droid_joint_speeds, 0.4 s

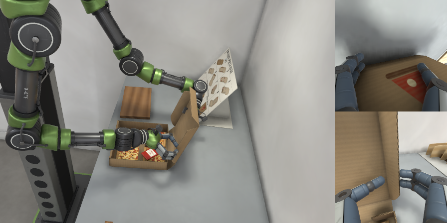R joints -19 -23 102 71 -15 24, 512 -109 962, 95 -14 -28, -12 -99 6, 27, tips 0 -21 129, 12 23 131, -12 23 131. L joints 0 23 55 66 -94 95, 529 60 887, -29 -44 -85, 11 -90 43, 118, tips 0 68 145, 12 -67 147, -12 -67 147. Torso joints 746. Base. Camera 442 -905 1828, 1 77 -64, 99 7 9

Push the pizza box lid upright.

[-0.03, -0.23, 0.17, -0.40, -0.28, -0.20, 0.81, 0.000, 0.003, -0.002, 0.000, -0.002, -0.002, 0.000, -0.003, 0.000, 0.00, 0.00, 0.00, 0.00, 0.00, 0.00, 0.07, 0.000, 0.000, 0.000, 0.000, 0.000, 0.000, 0.000, 0.000, 0.000, 0.000, 0.000, 0.000, 0.000]
